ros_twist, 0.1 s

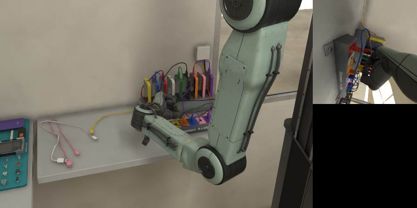R 170 -527 939, -84 -40 -37, 39 -92 10, 0, tips 23 48 129, 25 62 131, 8 55 75, -14 52 66. Camera 285 672 1612, -2 -88 -47, -100 2 -1

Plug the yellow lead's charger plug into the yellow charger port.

twist: {linear: {x: 0.006, y: 0.009, z: -0.007}, angular: {x: 0.07, y: 0.28, z: -0.47}}
gripper: {position: 0.000}
thumb: {thumb_x: 0.000, thumb_y: 0.000, thumb_z: 0.000}
index: {index_x: 0.000, index_y: 0.000, index_z: 0.000}
middle: {middle_x: 0.000, middle_y: 0.000, middle_z: 0.000}
ring: {ring_x: 0.000, ring_y: -0.010, ring_z: 0.008}
